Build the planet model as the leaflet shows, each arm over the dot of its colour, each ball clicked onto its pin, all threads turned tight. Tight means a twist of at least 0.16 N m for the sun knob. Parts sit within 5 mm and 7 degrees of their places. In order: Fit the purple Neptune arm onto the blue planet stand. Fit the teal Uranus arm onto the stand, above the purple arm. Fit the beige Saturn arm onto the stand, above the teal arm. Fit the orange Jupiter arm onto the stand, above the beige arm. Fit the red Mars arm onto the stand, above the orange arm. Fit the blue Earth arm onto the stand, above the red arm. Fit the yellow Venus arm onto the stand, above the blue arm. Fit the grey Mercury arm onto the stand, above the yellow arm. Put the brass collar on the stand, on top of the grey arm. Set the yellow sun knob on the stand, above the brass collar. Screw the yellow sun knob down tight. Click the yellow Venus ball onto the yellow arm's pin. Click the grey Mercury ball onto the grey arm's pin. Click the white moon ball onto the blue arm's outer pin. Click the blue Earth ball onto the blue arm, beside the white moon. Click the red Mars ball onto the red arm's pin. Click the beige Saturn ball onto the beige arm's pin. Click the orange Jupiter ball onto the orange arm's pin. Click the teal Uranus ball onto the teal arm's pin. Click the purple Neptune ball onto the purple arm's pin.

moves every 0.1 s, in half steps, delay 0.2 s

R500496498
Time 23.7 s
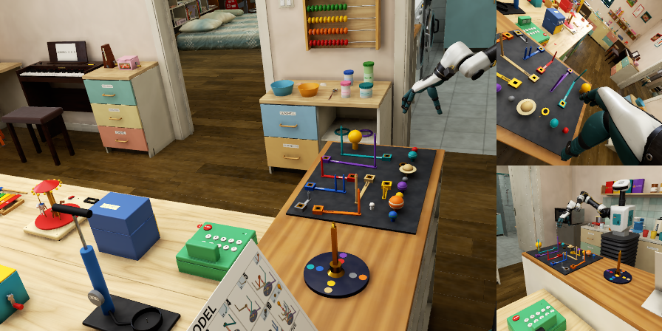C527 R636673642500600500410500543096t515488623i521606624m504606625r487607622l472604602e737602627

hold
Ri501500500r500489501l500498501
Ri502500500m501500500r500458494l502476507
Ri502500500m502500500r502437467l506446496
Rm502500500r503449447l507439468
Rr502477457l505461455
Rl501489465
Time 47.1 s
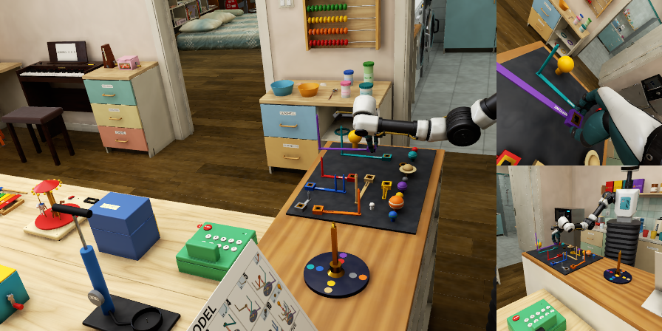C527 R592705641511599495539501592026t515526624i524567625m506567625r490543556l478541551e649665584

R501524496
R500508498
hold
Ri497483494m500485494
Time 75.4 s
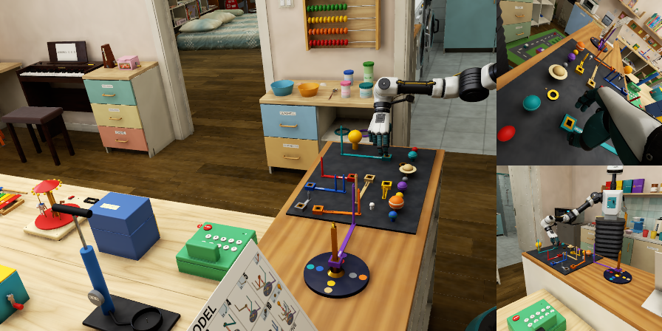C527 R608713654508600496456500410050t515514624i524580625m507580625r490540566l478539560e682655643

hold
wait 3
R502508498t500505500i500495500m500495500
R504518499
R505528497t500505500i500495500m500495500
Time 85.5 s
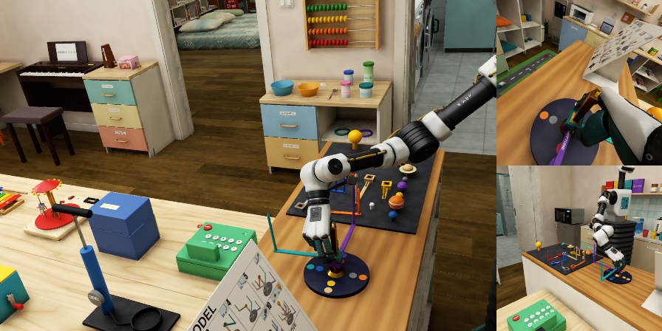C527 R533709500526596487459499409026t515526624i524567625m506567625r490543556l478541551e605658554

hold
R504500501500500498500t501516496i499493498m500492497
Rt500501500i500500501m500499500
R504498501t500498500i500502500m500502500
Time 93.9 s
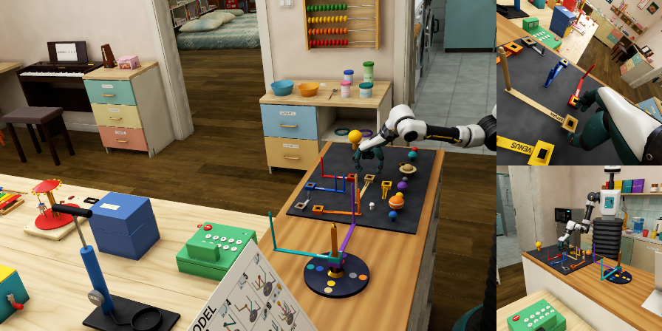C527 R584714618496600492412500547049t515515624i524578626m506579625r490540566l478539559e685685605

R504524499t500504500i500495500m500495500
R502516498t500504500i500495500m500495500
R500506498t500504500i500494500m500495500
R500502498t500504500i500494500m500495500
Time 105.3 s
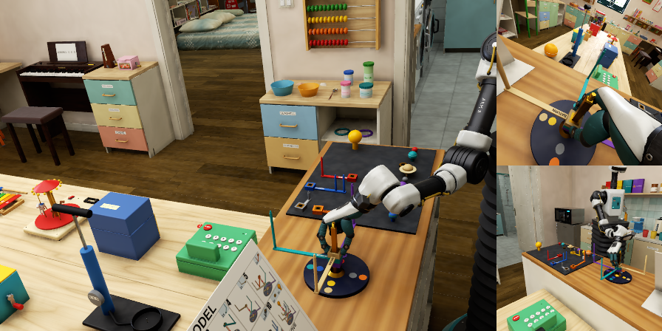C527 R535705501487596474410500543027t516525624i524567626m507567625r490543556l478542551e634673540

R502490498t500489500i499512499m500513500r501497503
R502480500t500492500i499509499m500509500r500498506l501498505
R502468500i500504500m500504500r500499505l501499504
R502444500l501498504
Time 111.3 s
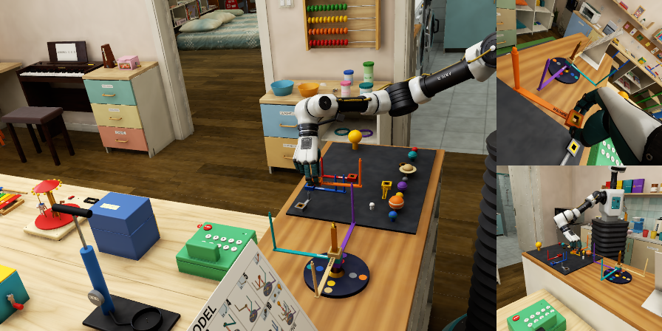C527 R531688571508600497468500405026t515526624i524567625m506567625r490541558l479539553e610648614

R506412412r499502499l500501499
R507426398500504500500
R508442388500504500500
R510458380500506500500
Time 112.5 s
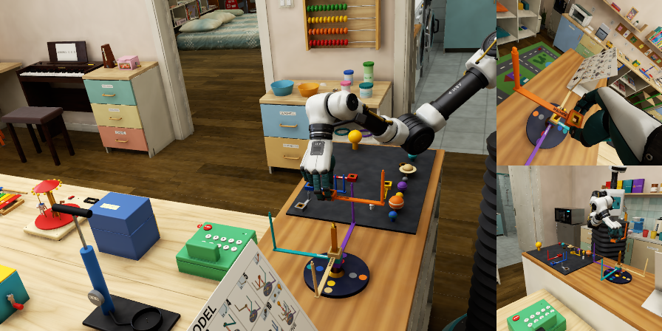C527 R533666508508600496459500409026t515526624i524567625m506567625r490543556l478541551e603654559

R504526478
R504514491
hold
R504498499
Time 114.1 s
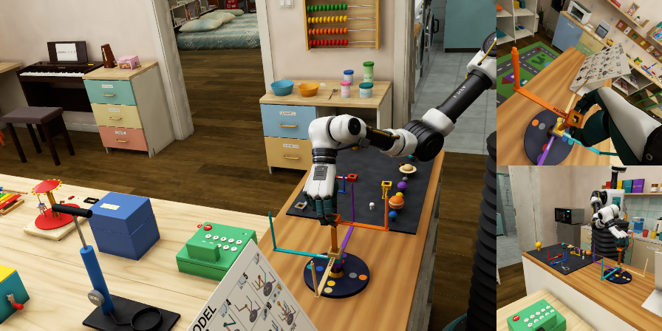C527 R533680500511599495457500410026t515526624i524567625m506567625r490543556l478541551e607657552

R504540501498500498500
R502544500494500489500
R500542502491500482500
R498544502491500480500
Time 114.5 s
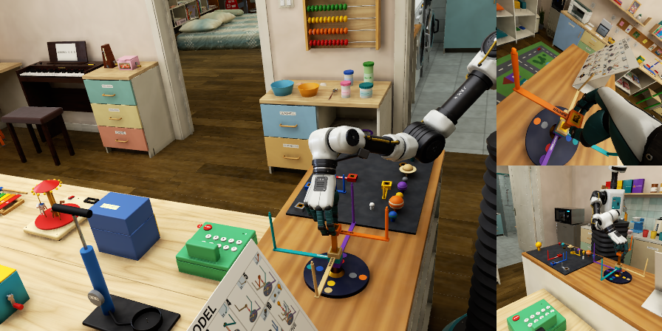C527 R533687500512599494457500410026t515526624i524567625m506567625r490543556l478541551e608658553

R500544500493500484500
R502542500496500491500
R502536500
R504526501
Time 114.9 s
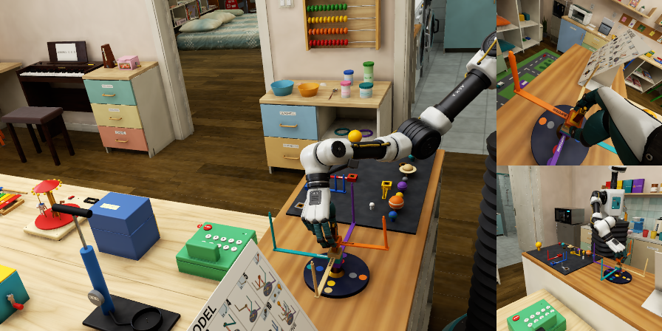C527 R533698500525596488458500409026t515526624i524567625m506567625r490543556l478541551e605655554

R504514499
R504506499
R502500498
hold
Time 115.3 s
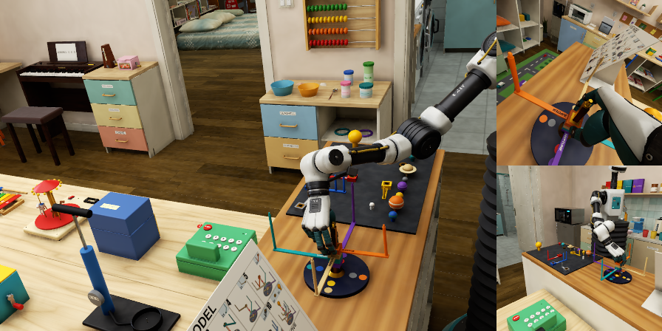C527 R533702500525596488458500409026t515526624i524567625m506567625r490543556l478541551e605655553

hold
Rt501523493i498488497m499488496
R504496501t500508498i499496499m500496499
Rt500499500i500501500m500501500
R504496501t500497500i500503500m500503500
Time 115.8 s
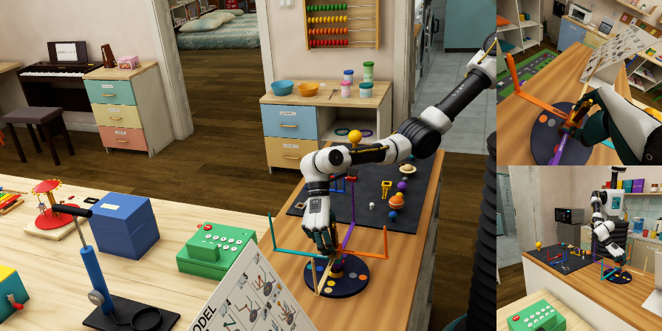C527 R533702500525596488458500409027t515525624i523567625m506567625r490543556l478541551e605655553

R504494501t500496500i500505500m500505500
R504490499t500488500i500513500m500513500r500498504l500499502
R502480498t500490500i500510500m500510500r500499504l501498505
R504468499t500494500i500506500m500506500r500498507l500499504
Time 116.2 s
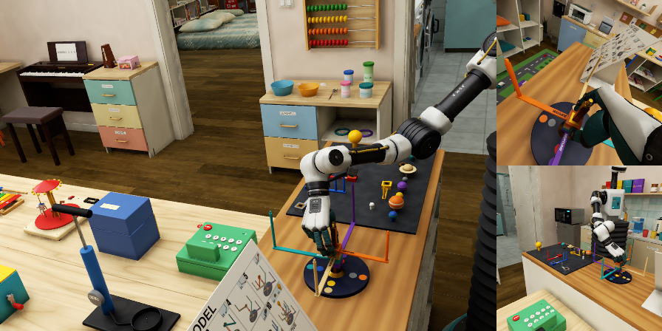C527 R533702500525596488457500409035t515521624i524571625m506571625r490543556l478541551e605655553

R502442500
R504418501t500501500r500500503l500500502
R502396502r500500502
R503392507500498500500r500500502l501500502
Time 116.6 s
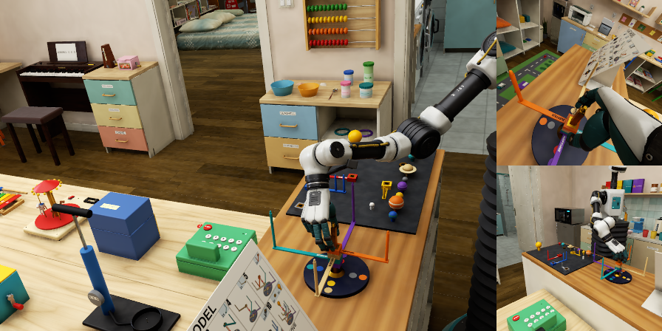C527 R533694500525596488457500409051t515513624i524580626m506580625r490540563l478540556e605655554

R503402519500496500500l501500502
R504426533502494502500r500500502
R505460552503490505500
R504492566503486507500l500500501
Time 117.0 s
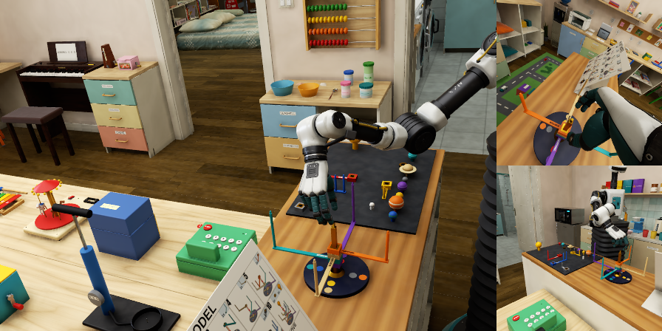C527 R533675503525596489459500409050t515514624i524580626m506580625r490541565l478540558e602651555

R503530570503486505500
R504552568501486504500
R503562549501490504500
R504558531501494504500
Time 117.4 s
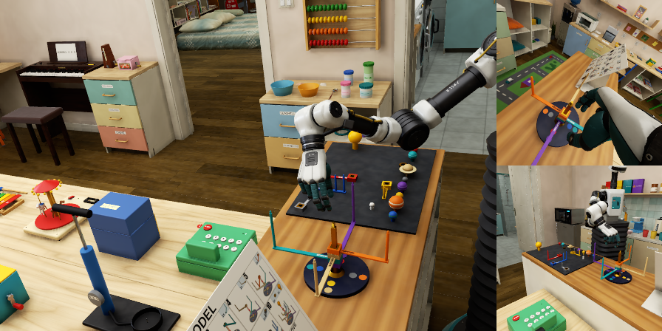C527 R533675516521597493467500406050t515514624i524580626m506580625r490541566l478539559e601652564

R504542513
R505526505
R504510501
hold
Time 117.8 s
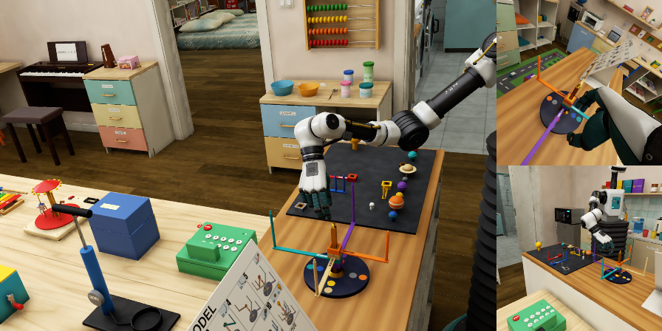C527 R533686522520598494471500404050t515514624i524580626m506580625r490541566l478539559e603656570

hold
hold
B499501496
B497503484
B494506467
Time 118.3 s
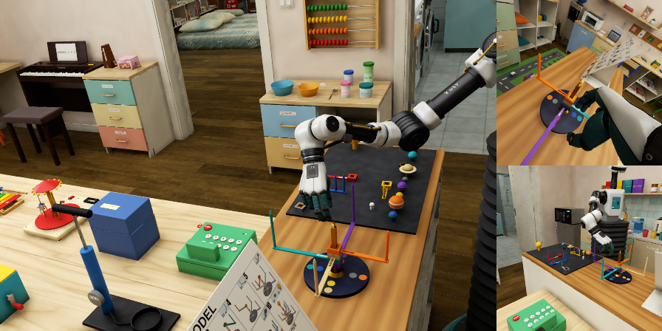C527 R533688522520598494471500404050t515514624i524580626m506580625r490541566l478539559e604657571

B492509451
B489512440
B488513434
B488513434
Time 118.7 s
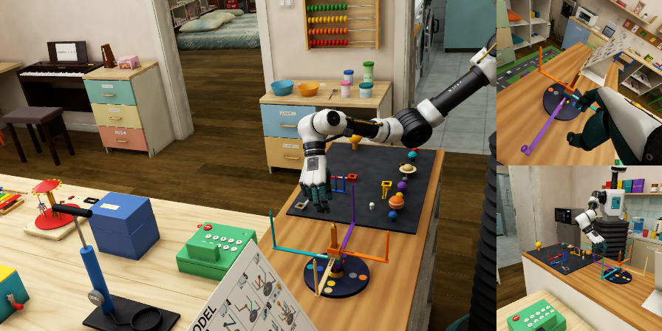C527 R536688536519598492462500407050t515514624i524580626m506580625r490541566l478539559e610657578

B490512439
B491510448
B494507462
B497504480
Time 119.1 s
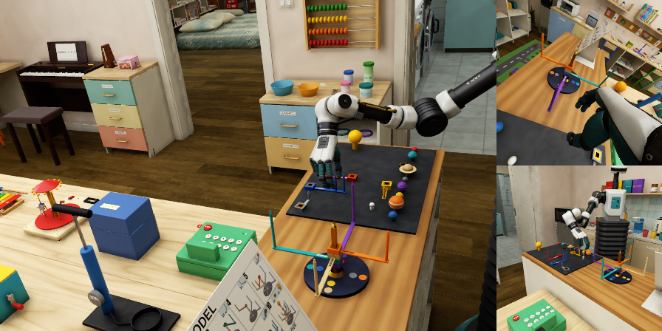C527 R546687565517598489445500416050t515514624i524580626m506580625r490541566l478539559e626657592

hold
hold
hold
hold
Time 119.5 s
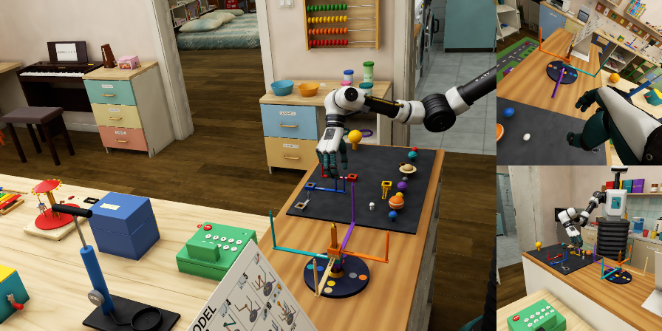C527 R551687576516598487439500421050t515514624i524580626m506580625r490541566l478539559e633657597

hold
hold
hold
hold
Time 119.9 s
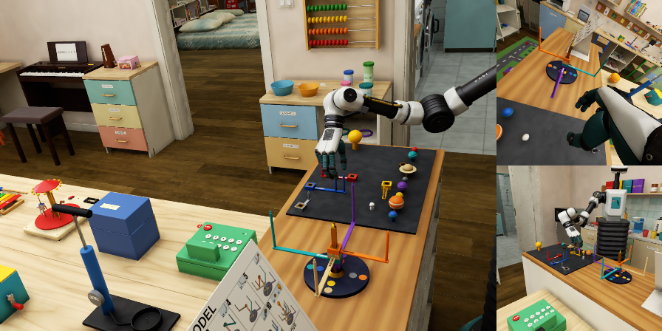C527 R551688575516598487439500421050t515514624i524580626m506580625r490541566l478539559e633657597

R502496500
R508496512500498500500
R513496527502496502500
R524498555503492505500
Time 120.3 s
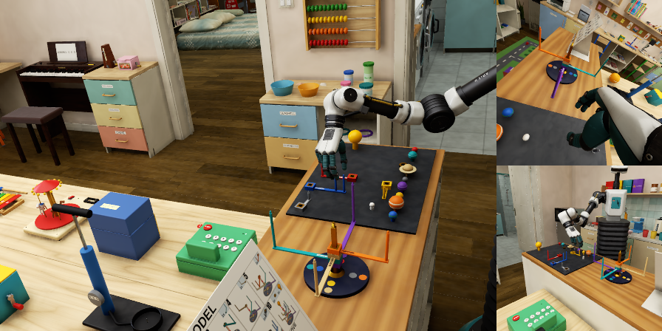C527 R550688575516598487439500420050t515514624i524580626m506580625r490541566l478539559e633657597

R532500579503490505500
R540508603505486505500
R544516614505484507500
R546528616504484509500
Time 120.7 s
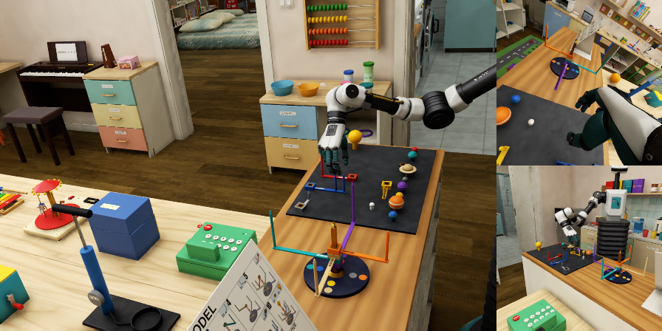C527 R554688586515598490443500418050t515514624i524580626m506580625r490541566l478539559e636657605

R544542614503484507500
R540558601503486507500
R532570581503488505500
R523572553503492505500
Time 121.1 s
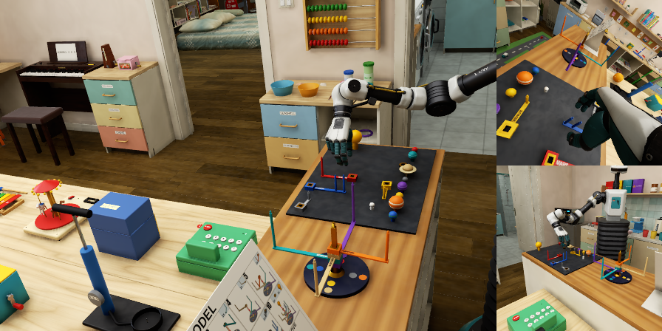C527 R564696612510599495454500411050t515514624i524580626m506580625r490541566l478539559e646653624

R513564529
R508548512
R506530501
hold
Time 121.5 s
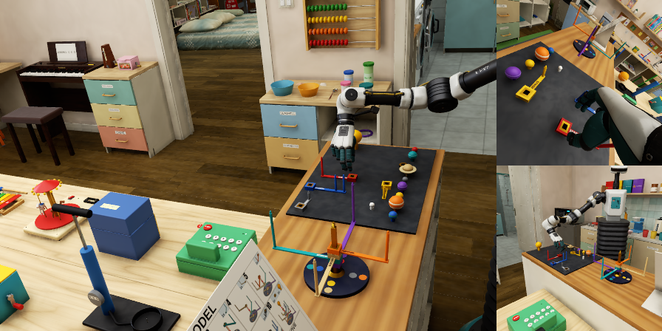C527 R568709622508600496458500409050t515514624i524580626m506580625r490541566l478539559e647654624

R502500498
hold
R502496498
hold
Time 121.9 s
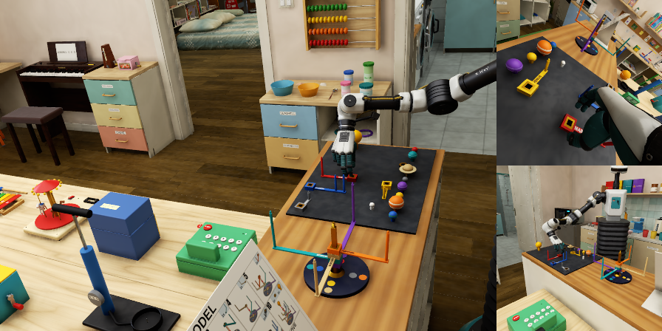C527 R568713623508600497458500409050t515514624i524580626m506580625r490541566l478539559e646654623

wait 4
R504506499t500505500i500495500m500495500
R506518499500498500500
R506526499t500505500i500495500m500495500
R504528499t500504500i500494500m500495500
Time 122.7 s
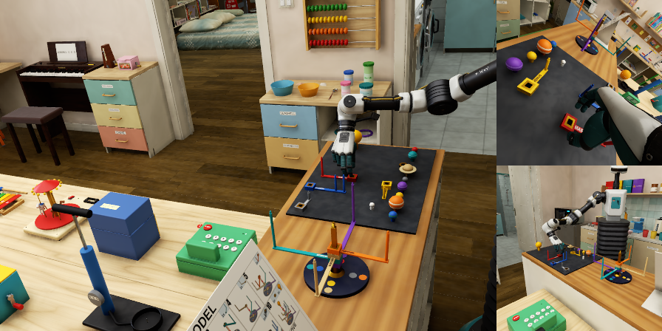C527 R568715623508600497459500409043t515517624i524576626m506576625r490541566l478539559e646655622

R504522499t500504500i500494500m500495500
R505512497t500504500i500494500m500495500
R504504499t500504500i500494500m500495500
R504500499t500504500i500494500m500495500
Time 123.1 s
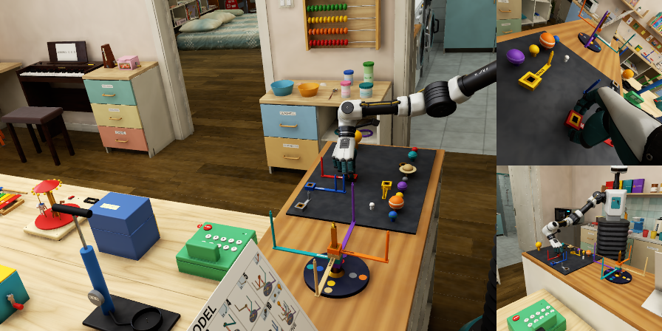C527 R568720623508600496459500409033t515522624i524570626m506570625r490541566l478539559e644655620

Rt500499500i500499500m500495500
Rt500508499i499496499m500497499r500500499
Rt501517495i499492497m500494497r500500497l501500498
Rt502525493i499489497m499491496
Rt502523493i499489497r500500497l501501497
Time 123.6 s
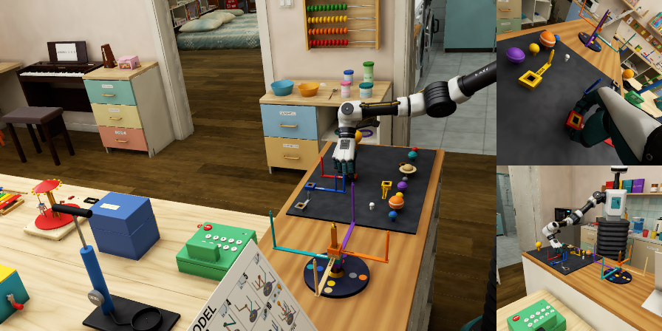C527 R569721623508600497459500409028t515523625i523566626m506567625r490541566l478539559e644655619

R503490496t502523493i498488496m499490496r500500497
R503478496l501500498
R501456496500502500500r500500497l500500498
R501430494500504500500
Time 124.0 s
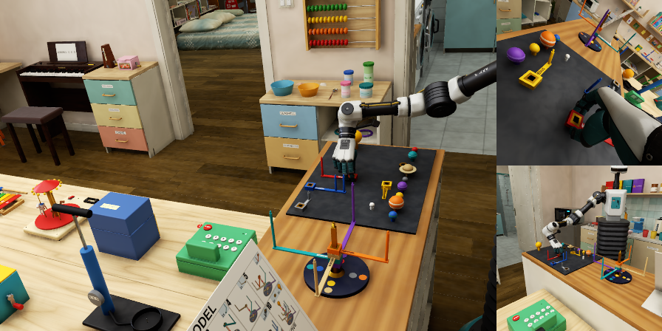C527 R569721623508600497459500409026t515525624i524566625m506567625r490541562l479540556e644655619

R496412487500512500500r500501497l500500498
R493402472498522500500
R484402454498536500500r500501497l500501498
R477408439500548500500
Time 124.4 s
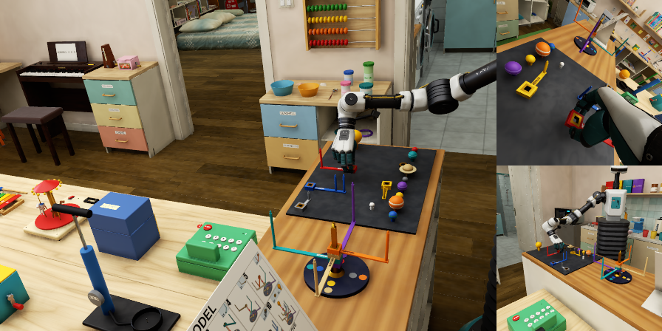C527 R568709622508600497456500410026t515525624i523566625m506567625r490541560l479540554e648654625

R470418429500558500500
R469430425500562502500r500501499l500501499
R469444425498562502500
R467454425498562500500
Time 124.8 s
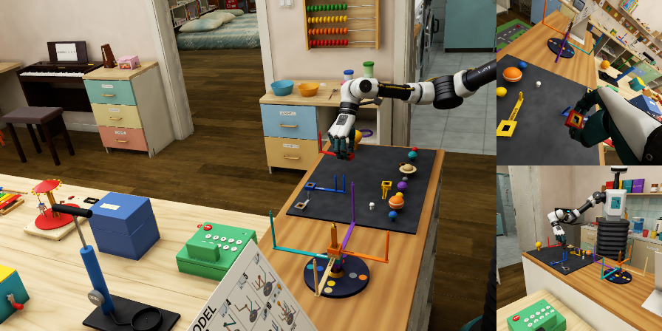C527 R562689609506600494427500432026t515525624i523566625m506567625r490542557l478541552e654655629

R467460425500562500500
R467462425500562500500
R467468425500562500500
R469472425500560500500
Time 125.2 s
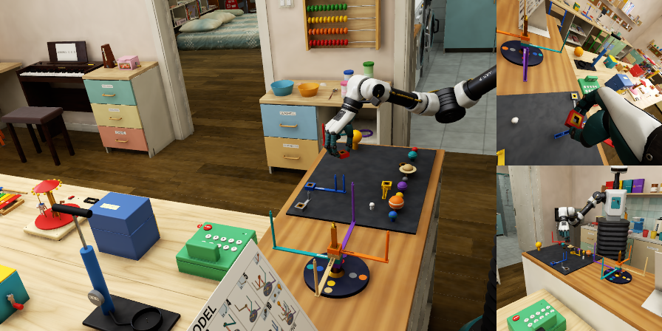C527 R556682596503600491407500464026t515525624i523566625m506567625r490542556l478542551e650663617

R469476425502560500500
R469478425502562498500
R471482428502560498500
R474484432502556498500
